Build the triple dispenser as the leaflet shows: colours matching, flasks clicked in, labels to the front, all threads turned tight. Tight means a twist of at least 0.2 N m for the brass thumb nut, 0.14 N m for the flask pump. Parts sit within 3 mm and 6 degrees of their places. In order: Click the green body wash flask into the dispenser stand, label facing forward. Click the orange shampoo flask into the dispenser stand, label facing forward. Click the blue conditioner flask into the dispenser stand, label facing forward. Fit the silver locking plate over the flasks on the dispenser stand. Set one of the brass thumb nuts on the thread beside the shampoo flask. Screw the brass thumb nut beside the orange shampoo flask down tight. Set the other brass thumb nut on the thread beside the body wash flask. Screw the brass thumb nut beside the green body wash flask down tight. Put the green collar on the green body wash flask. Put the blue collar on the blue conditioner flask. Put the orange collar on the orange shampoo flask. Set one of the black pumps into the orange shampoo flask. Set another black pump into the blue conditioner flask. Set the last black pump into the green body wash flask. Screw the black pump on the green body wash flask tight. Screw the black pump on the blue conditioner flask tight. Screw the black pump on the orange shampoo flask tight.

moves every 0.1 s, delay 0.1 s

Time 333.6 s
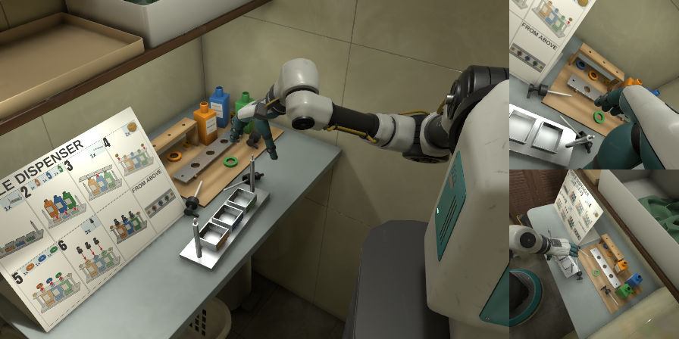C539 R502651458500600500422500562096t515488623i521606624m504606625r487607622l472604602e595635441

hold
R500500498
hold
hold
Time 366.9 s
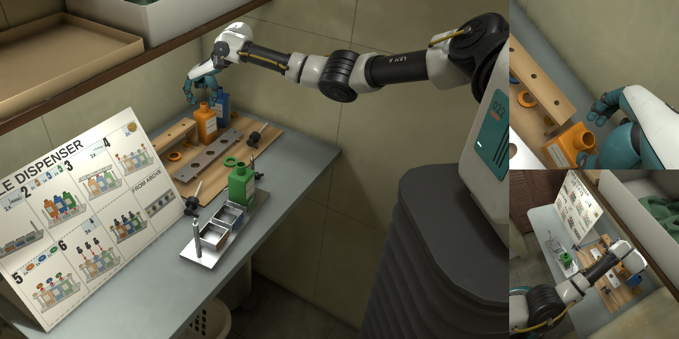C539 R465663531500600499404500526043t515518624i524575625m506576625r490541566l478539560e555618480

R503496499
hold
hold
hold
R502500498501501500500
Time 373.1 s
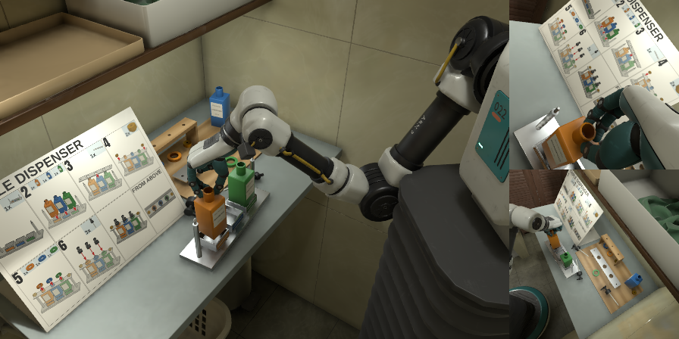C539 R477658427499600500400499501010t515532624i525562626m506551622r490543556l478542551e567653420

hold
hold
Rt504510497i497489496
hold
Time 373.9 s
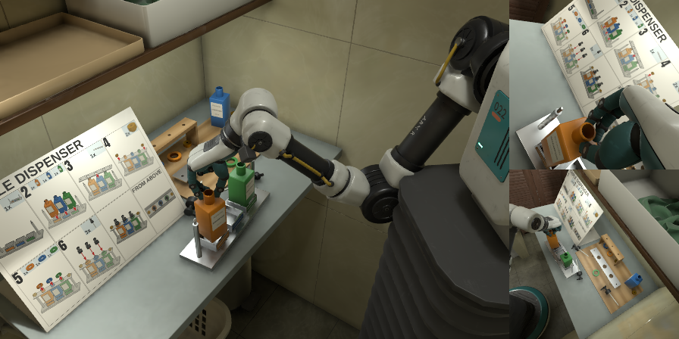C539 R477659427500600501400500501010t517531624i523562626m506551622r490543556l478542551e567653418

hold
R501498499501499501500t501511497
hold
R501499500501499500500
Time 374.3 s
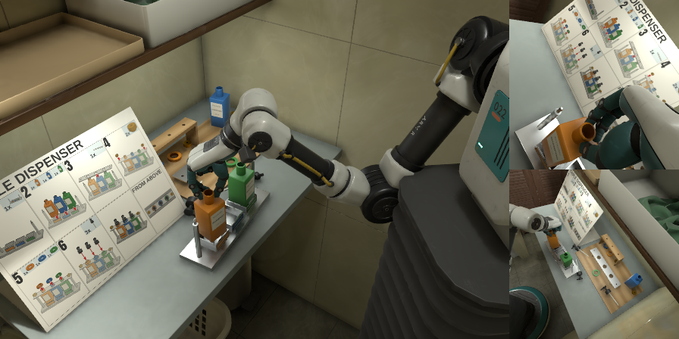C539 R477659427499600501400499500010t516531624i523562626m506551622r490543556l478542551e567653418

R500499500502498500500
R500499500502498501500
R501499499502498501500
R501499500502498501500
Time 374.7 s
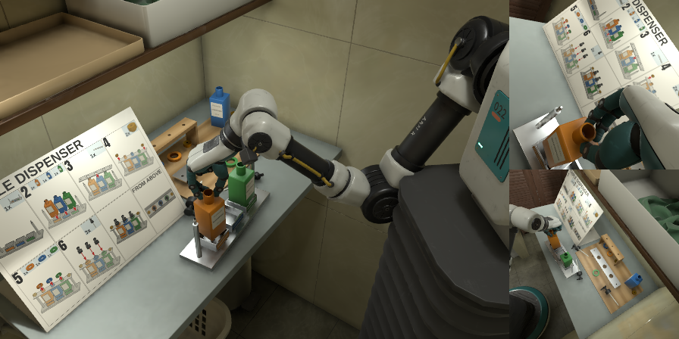C539 R477659427498600503400498498010t516531624i523562626m506551622r490543556l478542551e568653418

R501499500502498501500
R501500500
R501501499
R501501499
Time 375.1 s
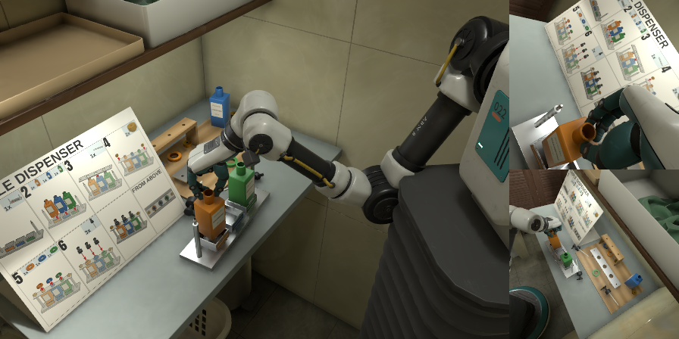C539 R477660428497600505400498495010t516531624i523562626m506551622r490543556l478542551e568654418

R501501499
R501501499
R501502499
R501504499
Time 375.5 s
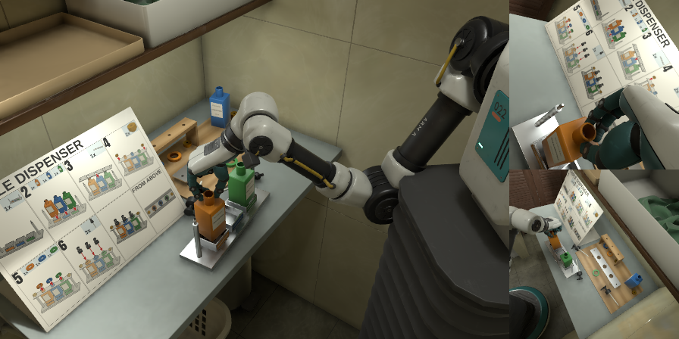C539 R477660428497600505400497495010t516531624i523562625m506551622r490543556l478542551e569654418

R501506499t501510497i499490497
R501507499
R500509499
R500510499
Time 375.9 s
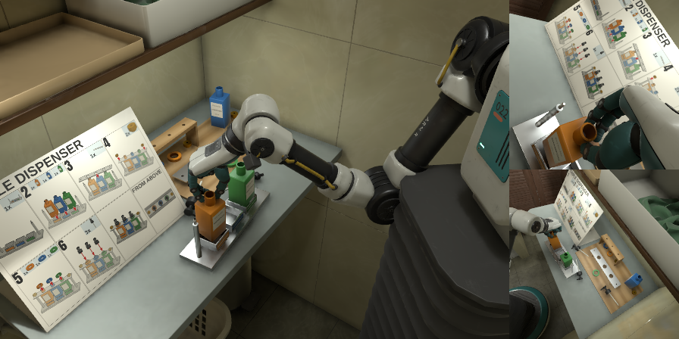C539 R477661428496600505400497495010t515531624i524561625m506551622r490543556l478542551e570654419

R500511499
R500513499
R500516500t501513497i499494498
R500517500
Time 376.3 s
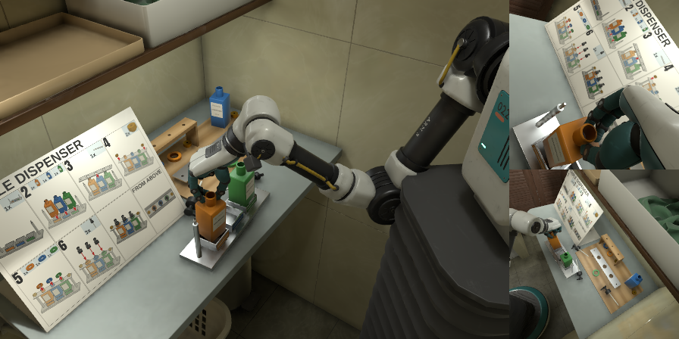C539 R477662427496600505400496495011t514529624i523559624m506551622r490543556l478542551e570654419

R498500499500500499500
R498500500
hold
R501502499501500499500t503510497i499491498
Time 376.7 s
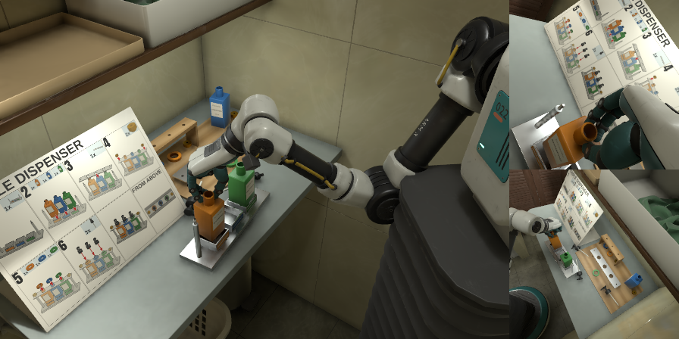C539 R477661428496600505400496496009t513532624i524561625m506551622r490543556l478542551e569654419

hold
hold
R502501499
R502500500500500498500
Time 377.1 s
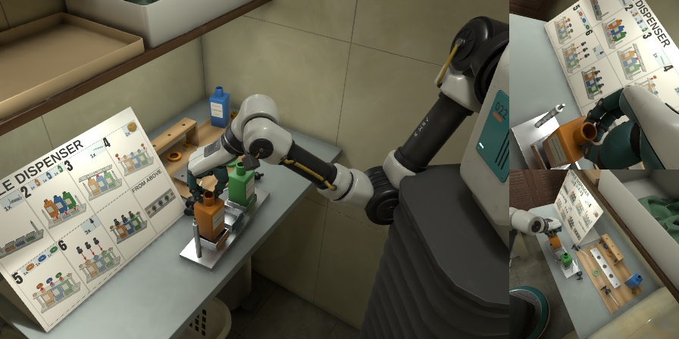C539 R477661428496600506400497496009t513532624i525561626m506551622r490543556l478542551e569654418

R501499500500499497500
R501498501499498496500
R502498501499498495500t504510498
R502498501499499495500
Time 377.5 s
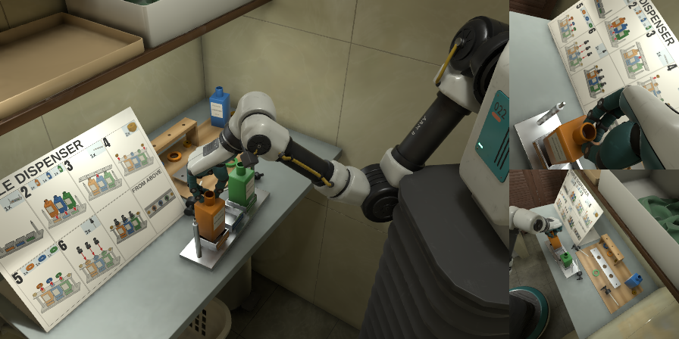C539 R477661428500600505400500494009t514532624i525562626m506551622r490543556l478542551e568654420

R502498500499499497500
hold
hold
hold
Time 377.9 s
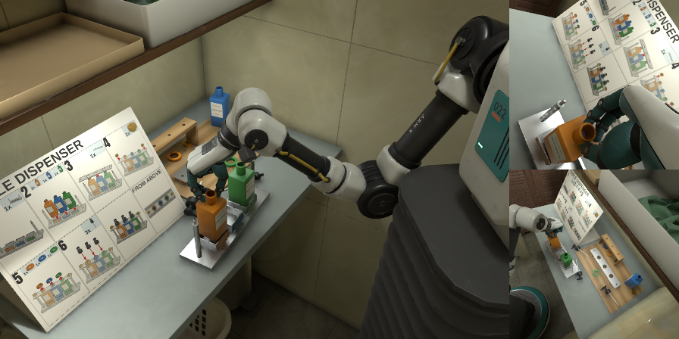C539 R478661428504600503400504493009t515532624i525561626m506551622r490543556l478542551e566653422

Ri497490497
Rt503512496i497488496m500498500
R500499498
hold
R501499499t503507498i499490497m500501501
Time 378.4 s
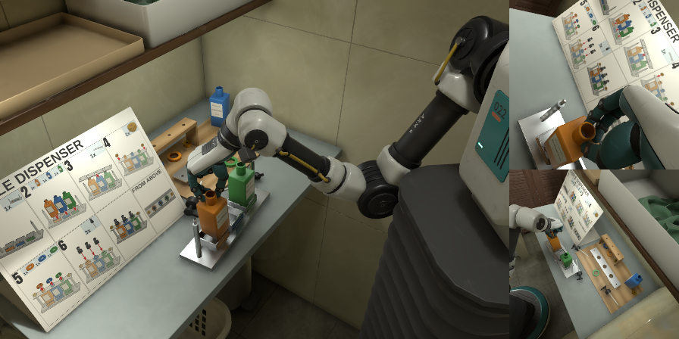C539 R478661428504600503400504493008t515533624i524562626m506549622r490543556l478542551e566653421

Rt503503500i499492498m500503502r500500501l501500501
Rt502503500l501499501
R501499499t502505499r500500502l501499502
R501501499
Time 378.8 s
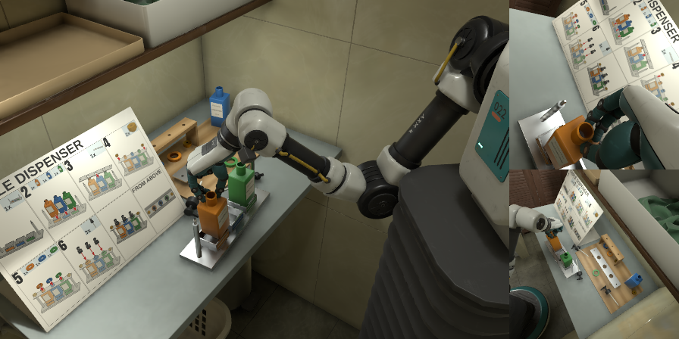C539 R478661428504600503400504493009t515531625i524560626m506551624r490543557l478542551e566653421

R501503498t502507498
Rt502508498i498493498m500500499
R502503499t502509498i498492497m500499500r500500499l500500499
Rt502509498i498491497m500499500
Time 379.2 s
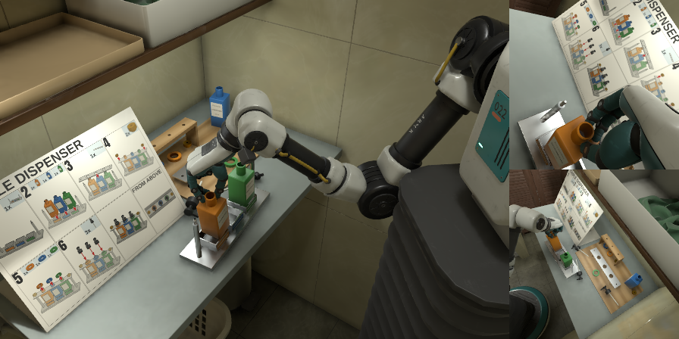C539 R478661428504600503400504493009t515532624i524560626m506551624r490543558l479541553e566653421

Rt502510497i499489496m500498499r500501498l500501499
R501504499t502511497i498488496m500498499l500501499
R501505499
R502507499t502510497i498489496
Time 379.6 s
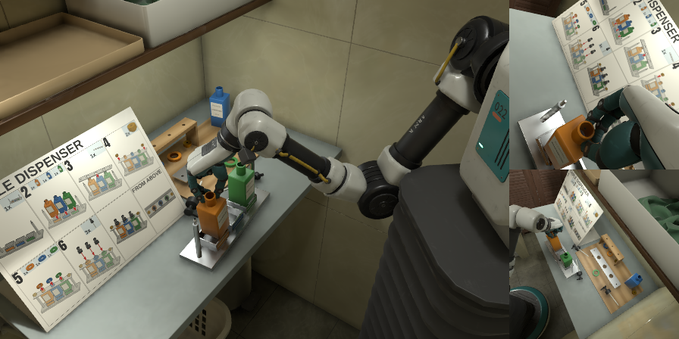C539 R478661428504600503400504493007t515533624i524561626m506549623r490543556l478542551e566653421

R502509499
R502511499
R503513499t502507498
R503515499t501509498i498488497
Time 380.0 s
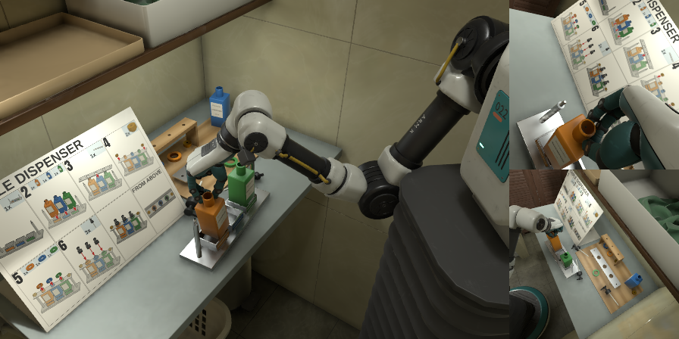C539 R477662428503600503400503493006t515536623i524564626m506549623r490543556l478542551e566653421

R503516499
R504518499
R504521500
R499500500500500499500
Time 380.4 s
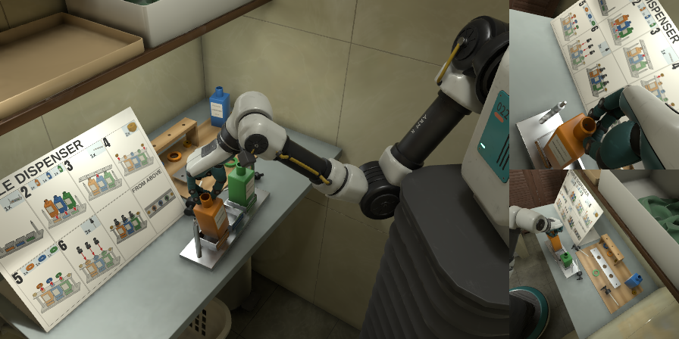C539 R477662428502600504400502493005t515538622i524567627m506549623r490543556l478542551e567653421

R498499500500500499500
Rt501509498m500499500
R501501499
hold
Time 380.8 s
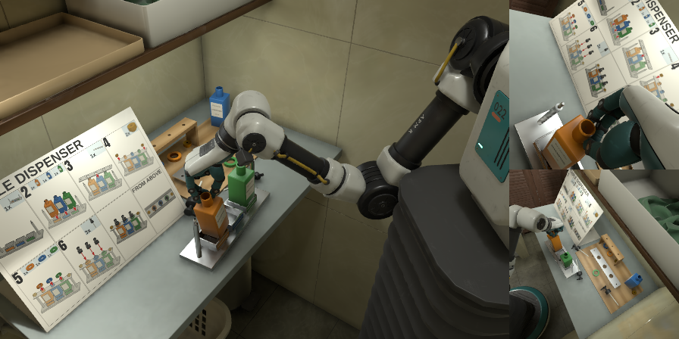C539 R476662428503600503400503494004t514537623i524563627m506549623r490543556l478542551e566653421

hold
R502500499
R501499499
R501498500
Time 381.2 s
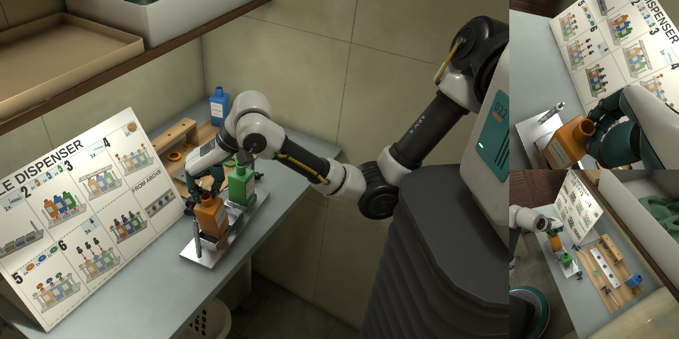C539 R476662428503600504400503494004t514538624i524564627m506549623r490543556l478542551e566653421

R502497500500501501500t503510497
R503497501499503502500t503511496i499489497
R503497501498504503500t503507497i499491497m500501500
R502498502498504503500t503504499i499492498m500502501
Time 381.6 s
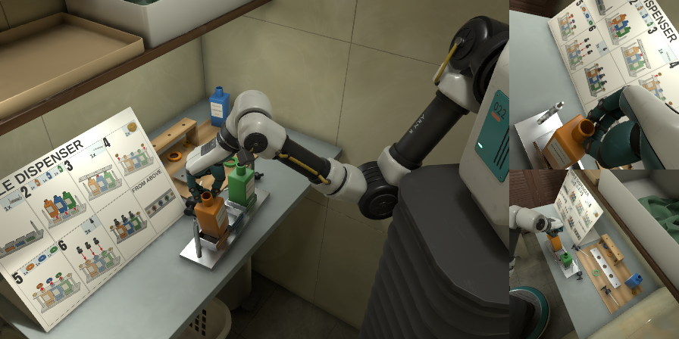C539 R477662429502600503400502496003t514538624i524563627m506549623r490543556l478542551e567653421

R502498502499503503500r500499501l501499501
Rr500499502
Rl501499502
hold
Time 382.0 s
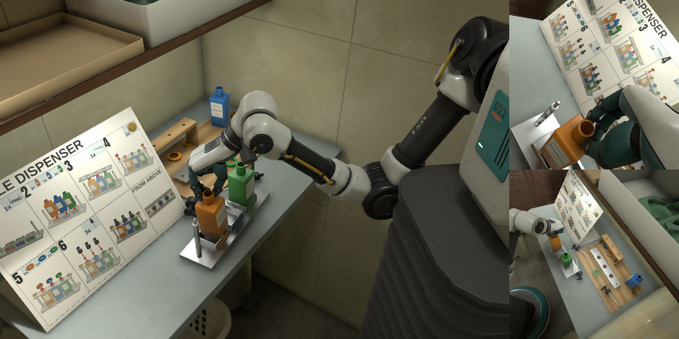C539 R477661430498600501400498500006t514536624i525563627m506550624r490542557l478541552e569654422

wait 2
R501500499
R501501499
hold
R501501499t503507498
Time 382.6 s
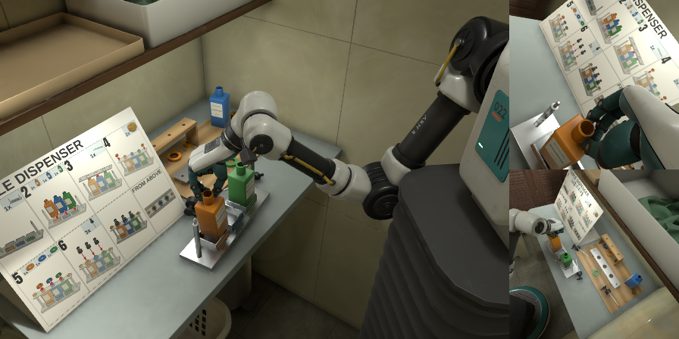C539 R477661430498600501400498500006t514536624i525563627m506550624r490542558l479541553e569654422

R501502499t503509497m500499500r500500499l500500499
R501504499t503510496m500498499l500501499
R501505499t503510496i498490497r500501498l500501498
R502507499i497488497m500498499
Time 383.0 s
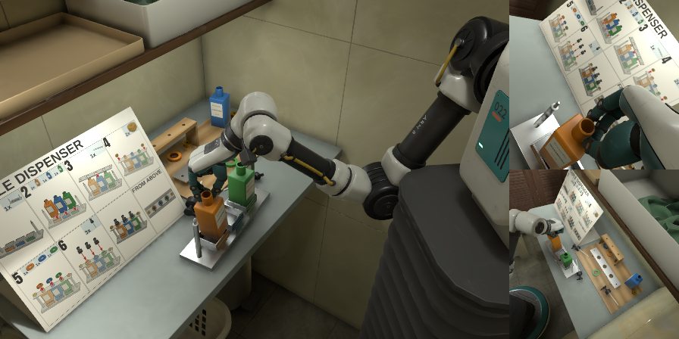C539 R477662429498600501400498500003t515538623i525564627m506549623r490542557l478541552e569654422

R502509499t503509497
R502511500
R501513500m500499500
R501515500t501507498i498486496
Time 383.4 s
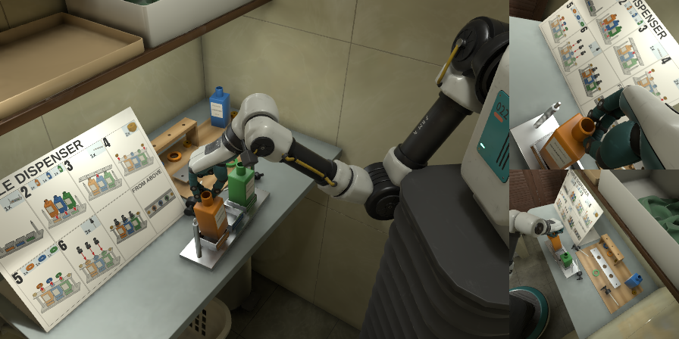C539 R477662429496600501400496500003t515539622i525564627m506549623r490543556l478542551e570654422

R501518500
R502520500
R498500500500500499500
hold
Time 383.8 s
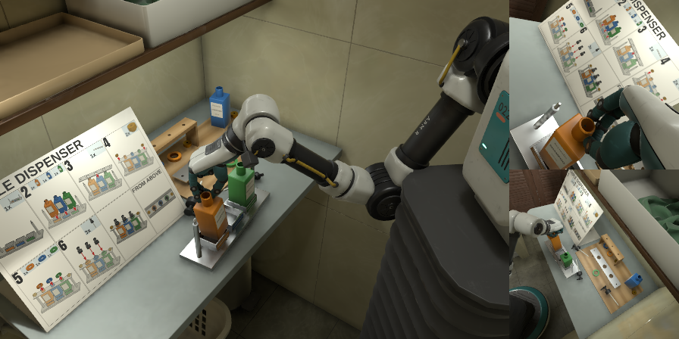C539 R477662429496600501400496500003t515539622i525564627m506549623r490543556l478542551e570654422

hold
Rt502510497i498489496m500498499
hold
hold
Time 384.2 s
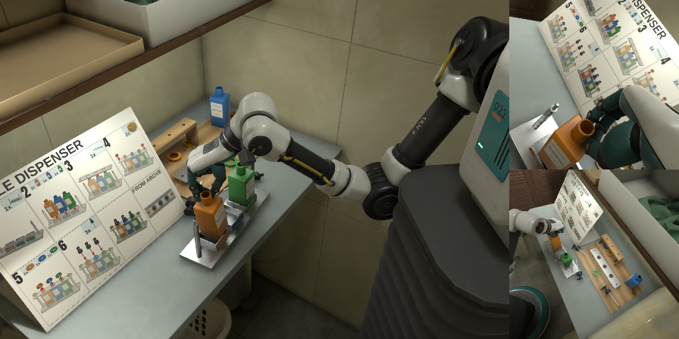C539 R476662429497600501400497500003t514537623i525562627m506548623r490543556l478542551e569654422

R500500499i497489497
R500499499
R501498499500501501500
R502497500500502502500
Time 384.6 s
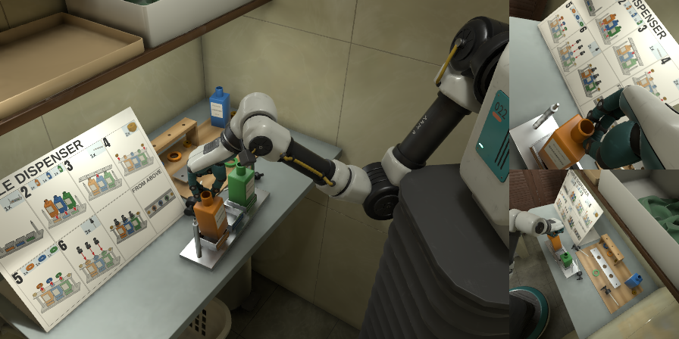C539 R476662429497600501400497500002t514538623i525562627m506548623r490543556l478542551e569654422

R504497501499504504500t502509498i498490497
R505497501499506505500t502505499i499492498m500501501
R505497501499506504500t502504499i499493498m500502501r500500501l500500501
R504498500499504503500r500499501
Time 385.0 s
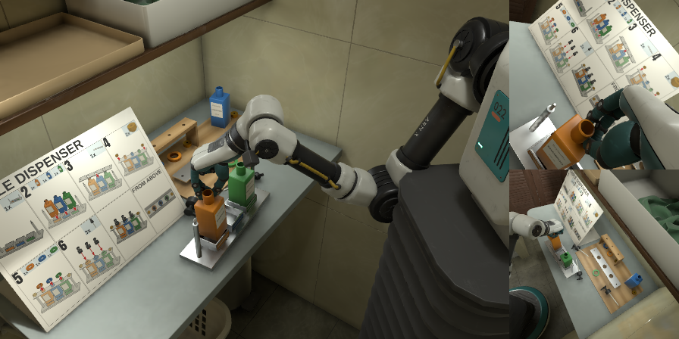C539 R477661430492600500401492507003t514537623i525562627m506548624r490543556l478542551e572655421

Rr500499502l501499502
hold
hold
hold
hold
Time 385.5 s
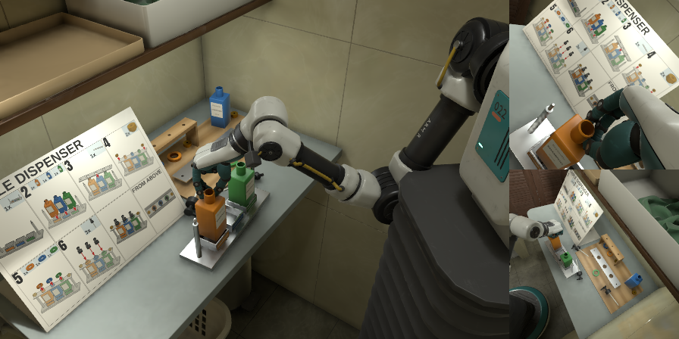C539 R478661430490599500401490509004t514537623i525562627m506550624r490542558l479541553e574656420

R500500500501500499500
hold
R501502499
R501504499t503507498m500499500
R501505499t503508498i498492498r500500499l500500499
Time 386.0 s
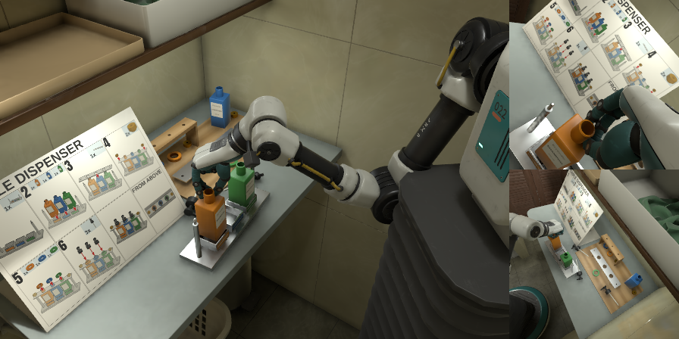C539 R478661430490600500401490509004t514537623i525562627m506550624r490542558l479541553e574656420

R501507499i497490497m500498499r500501498l500501499
R502509499t503508498i497488497l500501498
R502511499t503509497i497487496m500497498
R501513500t503509497i497486496
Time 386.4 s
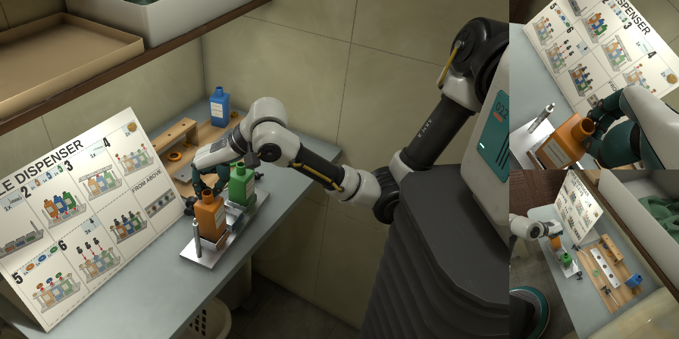C539 R478662430490599500401490509002t514539623i525564627m506549624r490543557l478542552e574656420

R500515500t502507498r499500499
R501517500
R501518500
R498500500500500500500
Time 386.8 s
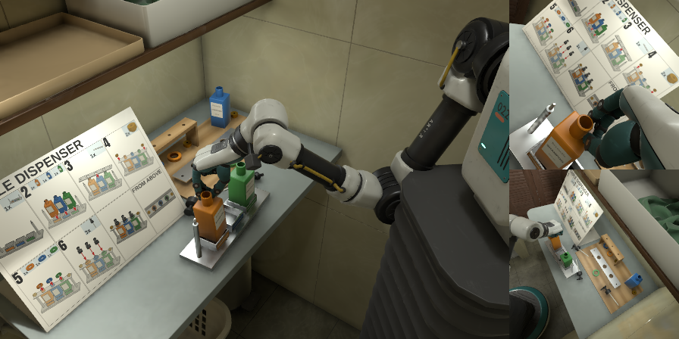C539 R478662430489599500401489510000t517542622i525563627m506548623r490543556l478542551e575656421

hold
hold
Rt499504498i499495498m499497499
Rt499504499
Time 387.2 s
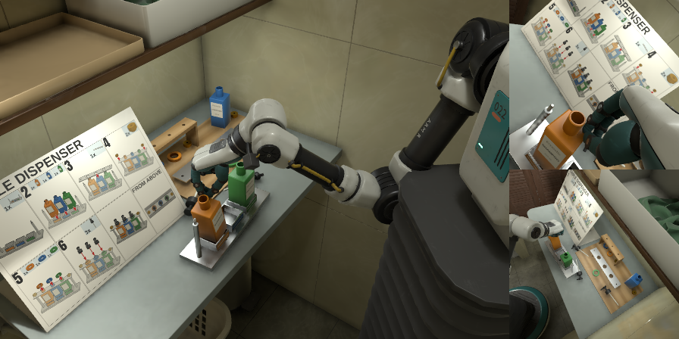C539 R477662431489599500401489510000t518544622i523554625m506549623r489543556l478542551e574656421

hold
Rm500497499
R500499499
R500498499
R501497499t499505498m500496498
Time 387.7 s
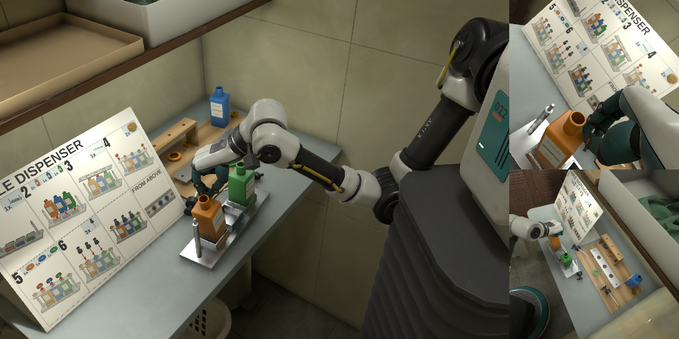C539 R477662430489599500401489510000t517544622i523553625m506548624r489543556l478542551e574656420

R502496498500501500500t499499501i500498500m500499500r500501498l500501499
R502496498500502501500t498497501i500499500m500501501r500500501l500500501
R502497498501503501500r500499502l501499502
R502498498501503501500t499499500i500498500r500499504l501498503
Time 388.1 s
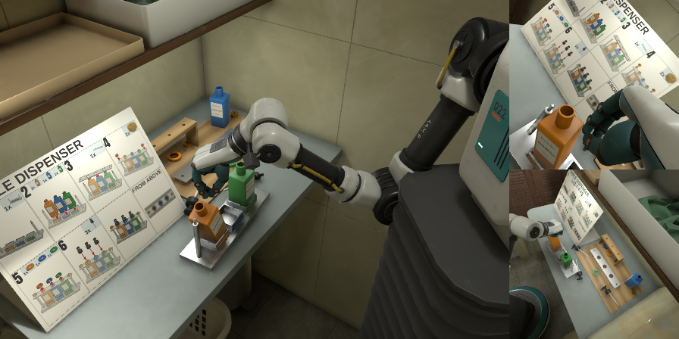C539 R477661430489599500401489511000t517542623i523553625m506548624r490543555l478542551e574656419

Rt499500500r500499503
Rl500499502
hold
Rr500500501l501500501
hold
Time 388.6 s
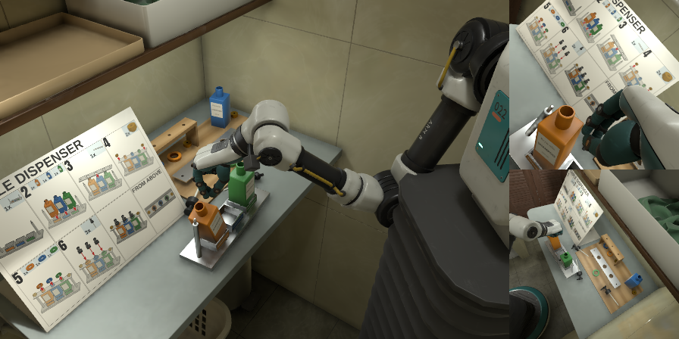C539 R478661430488599501402488514000t516541623i523552625m506548624r490541560l478540554e575656418

R501499499
R501500499
R501501499
R501503499
R501504499
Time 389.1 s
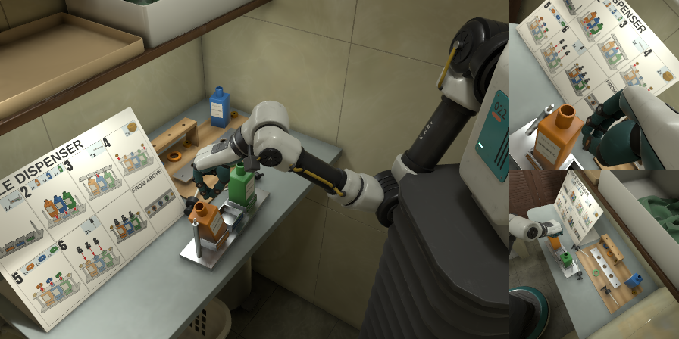C539 R478662430488599501402488514000t516541623i523552625m506548624r490542560l479540555e575656418

R501504499
R500504499
R500504499
R501505499
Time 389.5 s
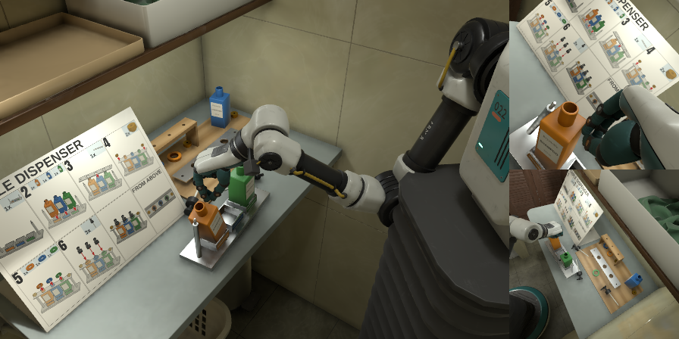C539 R478664430488599501402488514000t516541623i523551625m506548624r490542560l479540555e576657418

R501506498t499501500
R500506498
R500506498
R500507497
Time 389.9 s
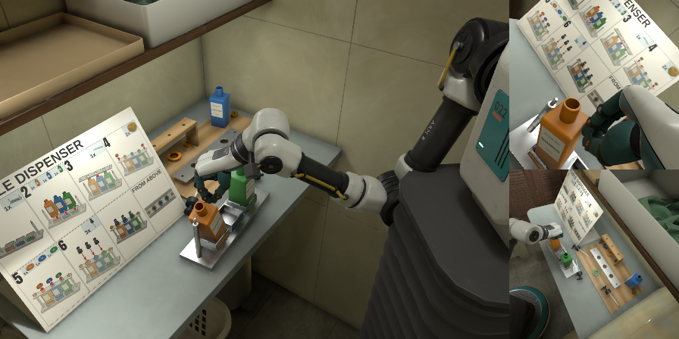C539 R478666431487599502402487514000t516540624i523550625m506549625r490542560l479540555e578657418

R500507497
R500507496499499500500
R499508496
R499509496
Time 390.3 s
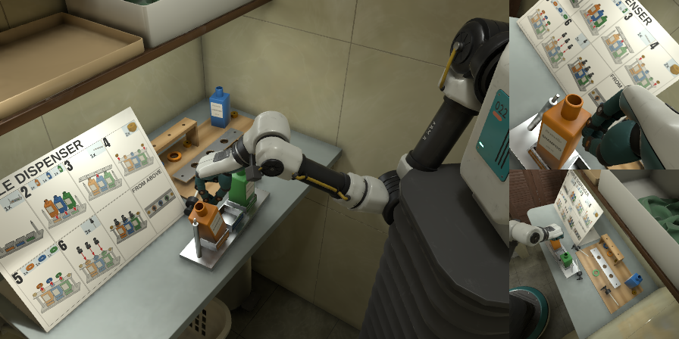C539 R478668431487599501402487513000t516539624i522549624m506549625r490542560l479540555e579657419

R499510496
R499509495
R499508494
R499508494
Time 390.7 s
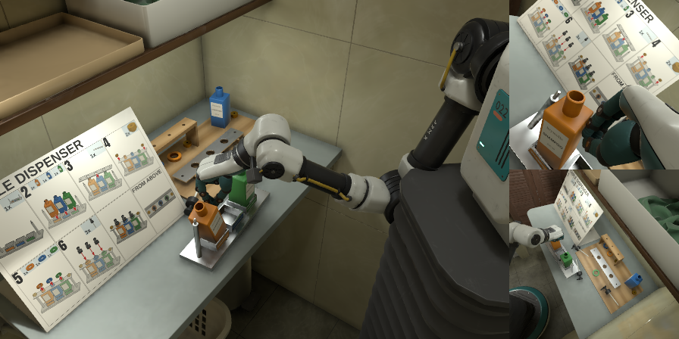C539 R478670431486599501402486513000t515539624i522548624m506549625r490542560l479540555e580658419

Rt500503499m500499500
hold
R498505494t500503499
Ri502504501
R499503495t500502499i502506502m500501500
R501500499500500500500t500494500i503514503m500510501r500500502l500500502
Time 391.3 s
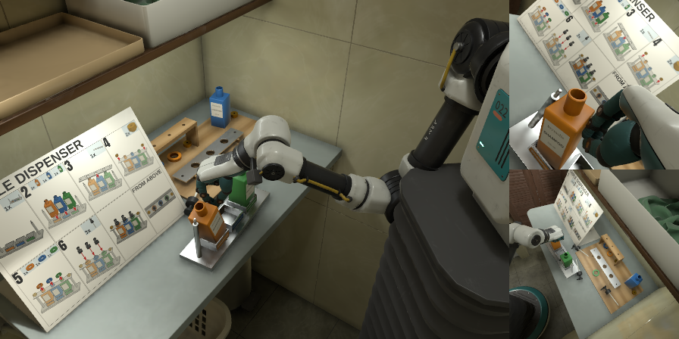C539 R478671431486599501402486513000t515538624i522547623m506548625r490542560l479540555e580658419

R503497502t500484500i502518502m501520501r500498503l500499504
R502496504t500481500i502526502m500524500r500498504l500499504
R501496504t500486500i501523501r500499503
R501496504i500520501
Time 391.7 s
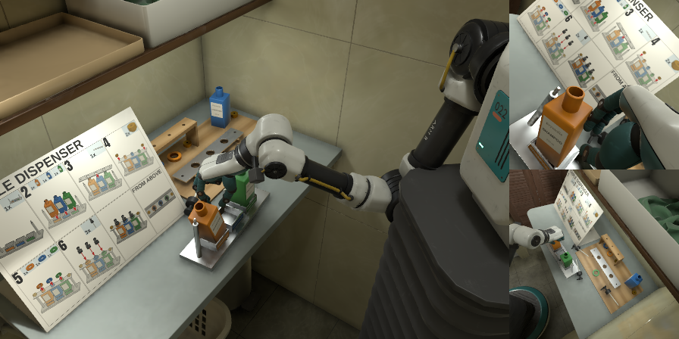C539 R479670432486599501402486513025t515525624i523562624m507567625r490540564l478539558e581658421

R501494502i500513499r500501501
R501490500i500503500
R501485500i500496500r500500501
R501479500i500494501
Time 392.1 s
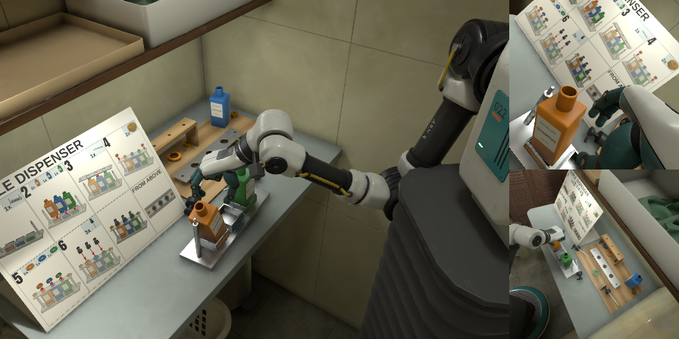C539 R480668434486599501402486513046t515518624i524581625m506575625r490540566l478539559e581658423

R501476499500499499500
R499475496500498498500t500501500
R498478493500497495500
R497481488500496493500
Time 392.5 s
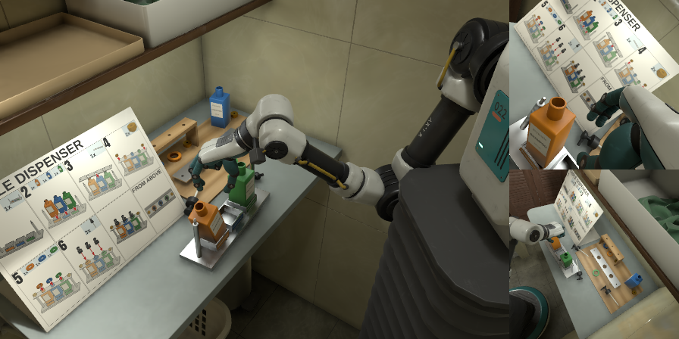C539 R480659434488599501401488512043t515518624i524575626m506575625r490540566l478539559e576657423

R496486486500495492500
R497490488500496493500
R498492492500497495500
hold
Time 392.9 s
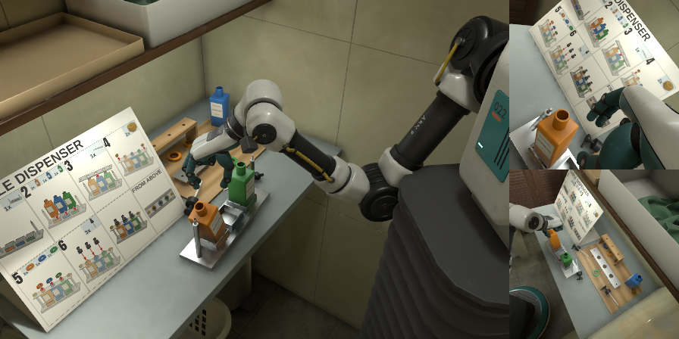C539 R478654429498600500400498506042t515518624i524575626m506575625r490540566l478539559e566653419

hold
hold
hold
R501492502501503499500
